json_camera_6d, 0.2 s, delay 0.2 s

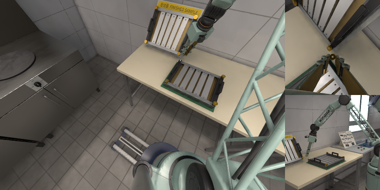R 355 -351 828, -6 28 96, 98 -18 11, 26. Base. Camera 634, 0 -51 -86
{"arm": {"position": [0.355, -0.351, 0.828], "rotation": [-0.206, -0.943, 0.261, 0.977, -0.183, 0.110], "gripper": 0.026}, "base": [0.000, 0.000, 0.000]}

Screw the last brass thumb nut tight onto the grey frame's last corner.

{"arm": {"position": [0.331, -0.334, 0.818], "rotation": [-0.206, -0.943, 0.261, 0.977, -0.184, 0.108], "gripper": 0.016}, "base": [0.000, 0.000, 0.000]}
